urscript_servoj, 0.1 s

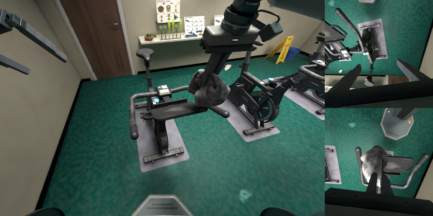R joints 114 41 -82 120 110 -97 69, 496 -163 1270, 15 6 -99, -21 98 2, 11. L joints 99 71 -54 120 -81 104 -116, 508 397 1325, 45 -12 -88, -18 96 -22, 128. Torso joints 786. Base. Head 0 47. Camera 135 1 1511, 68 0 -73, 0 -100 0
servoj([1.9926, 0.7242, -1.4272, 2.0901, 1.9155, -1.6865, 1.2065]) # right
rq_move(234) # right
servoj([1.7292, 1.2476, -0.9385, 2.0901, -1.4078, 1.8193, -2.0300]) # left
rq_move(0) # left
set_torso([0.786])
set_base([0.000, 0.000, 0.0000])
set_head([-0.0004, 0.8196])

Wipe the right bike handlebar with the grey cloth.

servoj([2.0091, 0.5701, -1.4258, 2.0872, 1.9256, -1.6371, 1.3922]) # right
rq_move(244) # right
servoj([1.7286, 1.2485, -0.9382, 2.0904, -1.4072, 1.8180, -2.0304]) # left
set_base([0.000, 0.000, 0.0001])
